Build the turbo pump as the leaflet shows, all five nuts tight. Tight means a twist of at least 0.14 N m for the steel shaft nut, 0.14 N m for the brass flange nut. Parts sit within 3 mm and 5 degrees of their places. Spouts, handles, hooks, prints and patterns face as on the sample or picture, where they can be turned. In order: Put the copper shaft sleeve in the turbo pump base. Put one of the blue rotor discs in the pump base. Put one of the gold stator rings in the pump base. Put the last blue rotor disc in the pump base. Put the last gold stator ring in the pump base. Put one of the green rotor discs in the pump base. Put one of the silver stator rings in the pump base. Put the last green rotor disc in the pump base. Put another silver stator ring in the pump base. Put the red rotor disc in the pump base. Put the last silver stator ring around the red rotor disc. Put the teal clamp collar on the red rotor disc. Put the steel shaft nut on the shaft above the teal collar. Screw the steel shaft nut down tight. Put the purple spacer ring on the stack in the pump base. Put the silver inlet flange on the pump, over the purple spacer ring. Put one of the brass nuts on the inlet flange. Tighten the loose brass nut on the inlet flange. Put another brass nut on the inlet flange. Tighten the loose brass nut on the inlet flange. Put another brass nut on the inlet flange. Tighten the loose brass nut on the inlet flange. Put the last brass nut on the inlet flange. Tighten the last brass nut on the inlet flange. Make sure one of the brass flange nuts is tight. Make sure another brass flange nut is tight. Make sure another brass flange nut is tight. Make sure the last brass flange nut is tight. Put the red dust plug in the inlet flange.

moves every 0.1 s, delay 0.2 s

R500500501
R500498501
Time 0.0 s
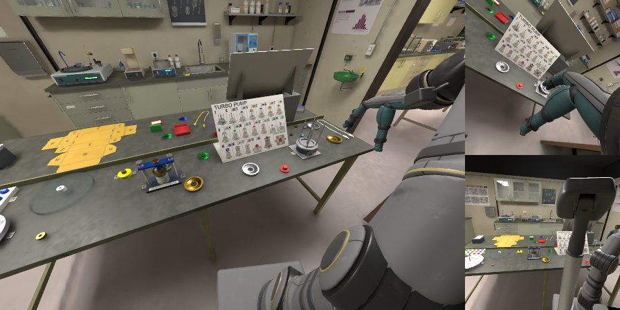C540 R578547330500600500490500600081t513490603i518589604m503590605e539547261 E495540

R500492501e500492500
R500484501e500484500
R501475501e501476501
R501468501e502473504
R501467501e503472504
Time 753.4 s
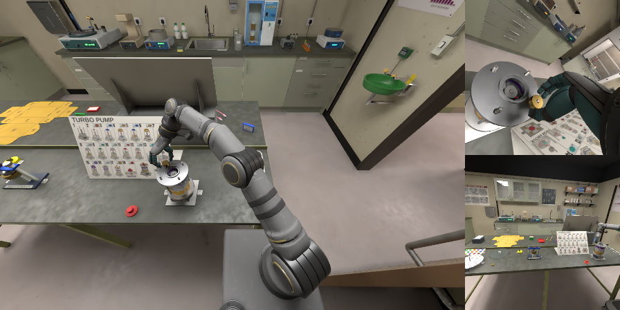C550 R435620346496600497424495435033t512516605i520562605m505562605e509579311 E500550

Rt500503500m500499500
Rt500506500i500496500m500495500
hold
Rt500505500m500495500
Rt500500499i500496500
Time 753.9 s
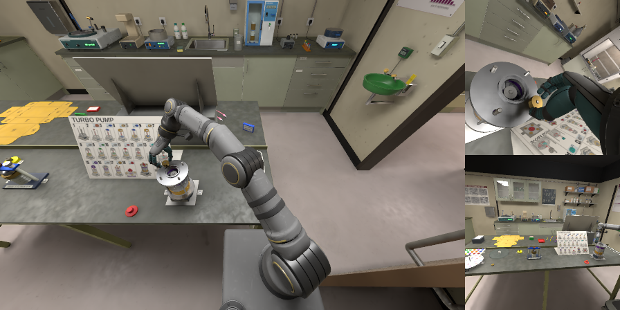C550 R435620346496600497424495435028t512519605i520560605m505559605e509578311 E500550

R501500500t501503499i500501500m500499500
Rt501508498i500499500m500498499
Rt501511498i500498500m500497499
Rt501509499i500498500m500498499
Rt501509498i500498499m500497499
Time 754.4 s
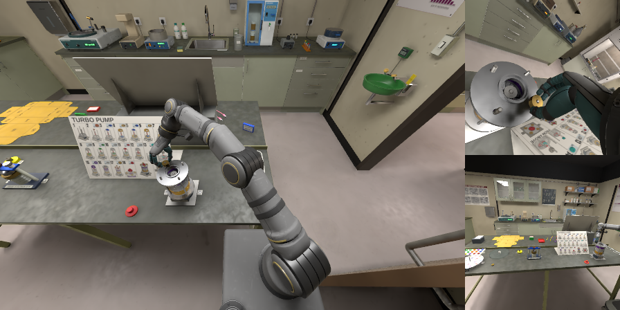C550 R435620346496600497424495435022t513522604i520558605m505556605e509579311 E500550

R501499499500501500500t501510497i500497499m500496498
R501499499500504500500t501512497m500495498
R501499499500507500500t502514496i499496499
R501499499500518500500t502515496i499495499m500494498
R501499499500530500500t503516495
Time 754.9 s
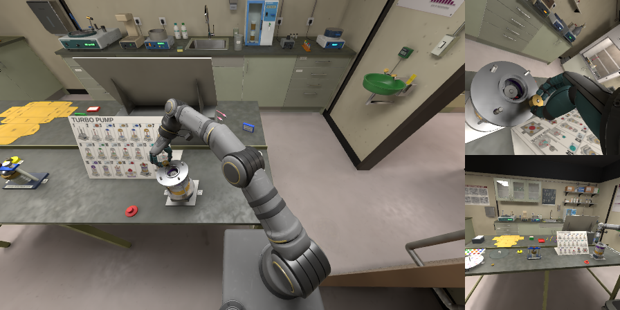C550 R435620346496600497423495436020t512523604i520556605m505555604e509578311 E500550

R501499499500547500500
R501499498500559500500
R501500498500567500500
R501500498501570500500
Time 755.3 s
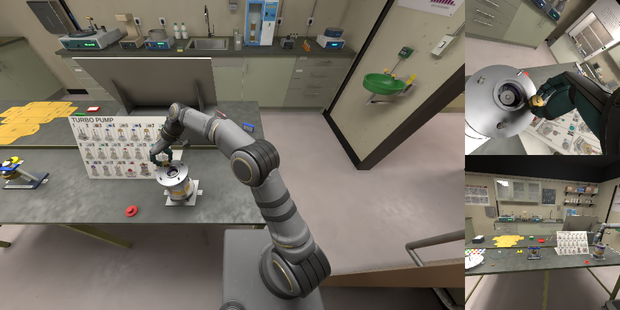C550 R435620346496600498406496467020t512523604i520556605m506555604e515567306 E500550

R501500499501569500500
R501500499501565501500
R500500499501563501500
R500500500501562501500t506515496m499492498e465505454
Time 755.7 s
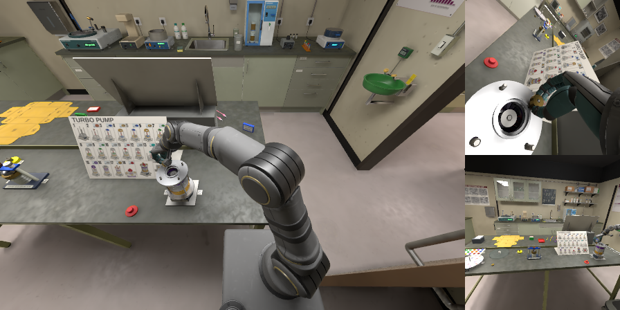C550 R435621346498600502410497543020t510524604i520556605m506556605e518554289 E500550

R500500501501565501500
R500500501502568500500t510514497i499495499m499491497
R501499502502571500500
R501499502502572499500
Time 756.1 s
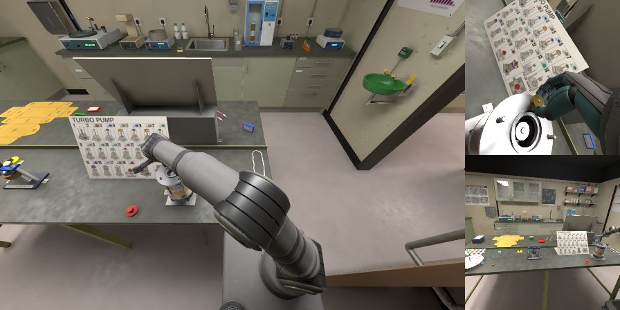C550 R435621346498600502459497591019t508525603i520556605m505557605e509554275 E500550

R501499502502570500500
R502499501502562499500t508513496i499497499m499492497
R500500501501550500500t508511497i499498499m500497499
R500501501500532499500t509509498i499499500m500499500
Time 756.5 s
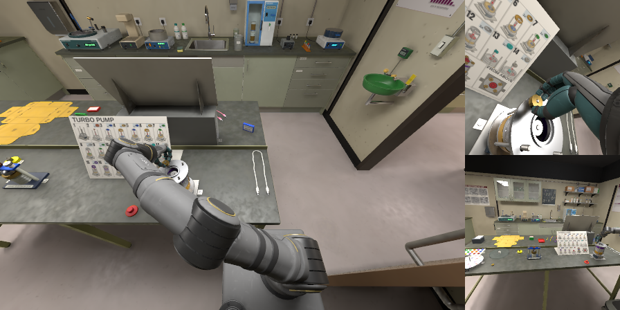C550 R435620347502600504536496593019t510524604i520556605m505554604e492567271 E500550

R501501501500517500500t510507499i499500500m500499500
Rt510506499m500497499
Rt510505499i499498499
Rm500498499
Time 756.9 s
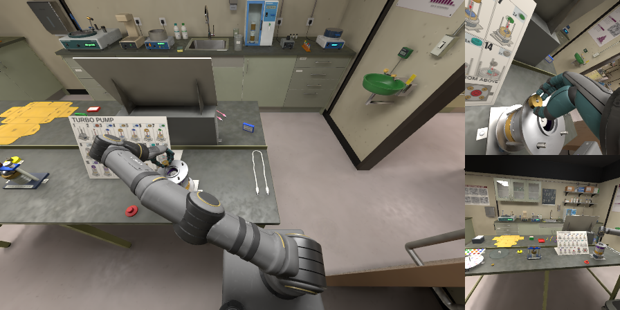C550 R435620346504600504566495575019t507524604i520557605m505555605e485583282 E500550

Rt510507499i499496499m500497499
Rt508506499m500498499
Rt502502500i500499500m500499500
Rt500499500i500501500m500501500
Rt501498500i500502500m500502500
Rt502497500i500503500m500503500
Rt502497500i500503500m500503500
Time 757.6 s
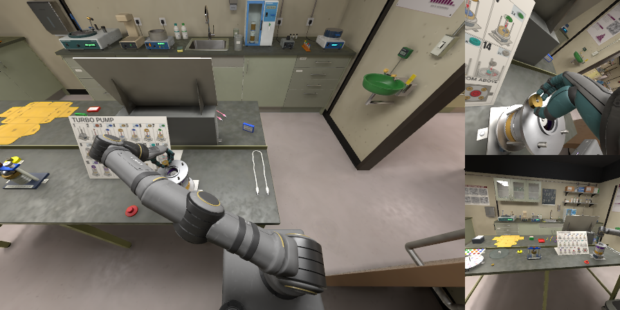C550 R435621346504600504567495574020t506524604i519558605m505555605e485584282 E500550

Rt503494500i500504500m500505500
Rt505494500i501502500m500505500
Rt505495501
Rt503498501
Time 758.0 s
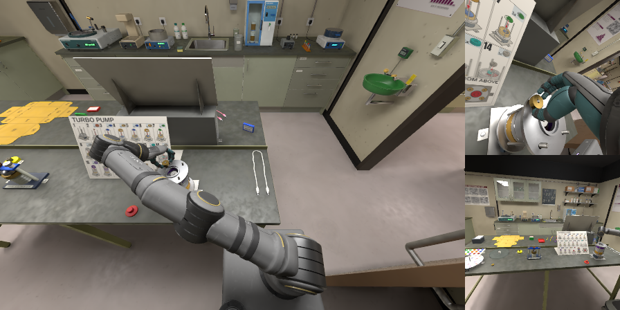C550 R435621346504600504567495574030t508519604i519562605m505560605e485584282 E500550

hold
R501498500
R501497500
R501496500500499500500t501500500m500500501
R502497500500497500500
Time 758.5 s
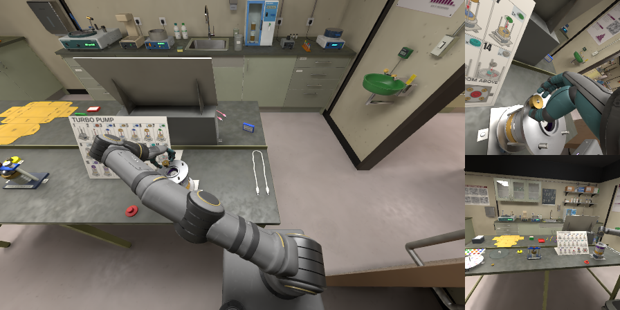C550 R435620346504600504567495574034t512516604i520563605m505563605e485584282 E500550

R502497500500495500500
R502498500500491500500
R501499501500482500500
R501500501500472500500
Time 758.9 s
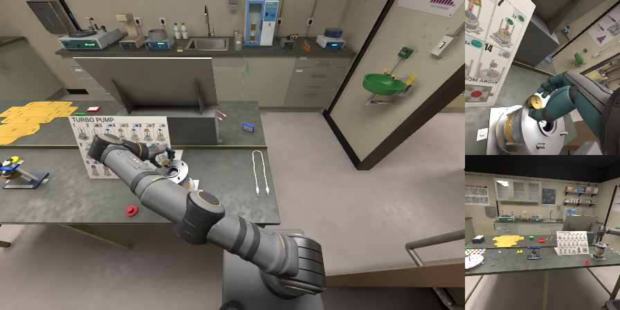C550 R436620346504600504565495576034t513516605i520563605m505563606e485582281 E500550

R502500500500460500500
R502501499500453500500
R502503499500453500500
R502504500500460501500
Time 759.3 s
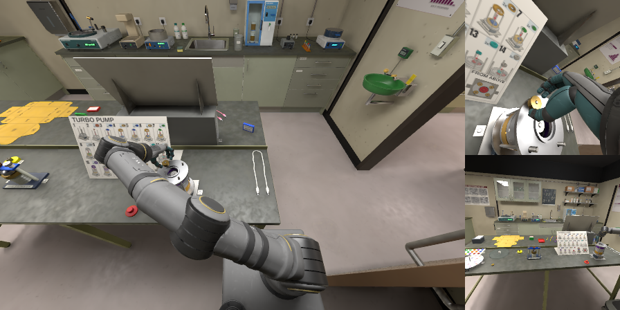C550 R435619347503600505543495590034t513516605i520563605m505563606e489572273 E500550

R501504500500474501500
hold
hold
Rt498500500
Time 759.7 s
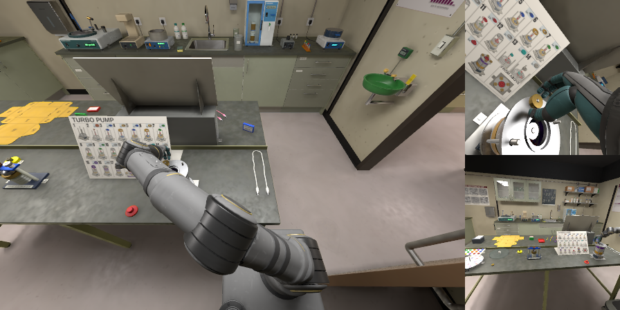C550 R435620346500600505497495600034t514516605i520563605m505563606e499560269 E500550

Rt497500500
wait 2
Rt497503500i500498501m500496500
Rt498505500i500492501m500494500
R502500502i500490500m500494500
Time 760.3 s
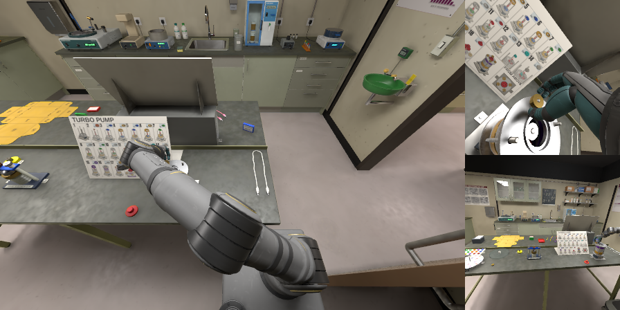C550 R435621346499600505493495600034t514516605i520563605m505563606e500559269 E500550

Rt499505500i500493500m500494500
Rt499504500i500498500m500495500
Rt500506498i499495498m500497498
Rt501517495i498489497m500493497
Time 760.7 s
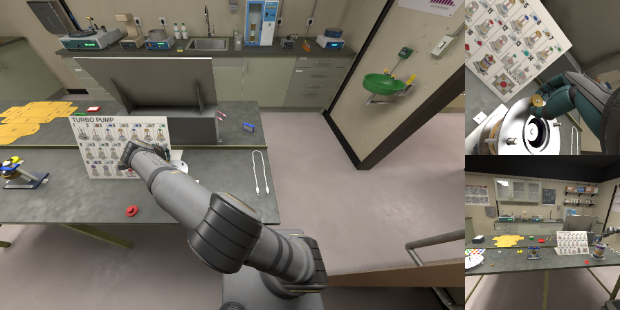C550 R436621346500600505494495600023t514521605i521556606m505555606e500560269 E500550

Rt501522493i498487496m500491496
Rt501521493
Rt501521493i498487496m499491496
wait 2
R501499501500502500500
R501499501500508500500
R501499501500516500500
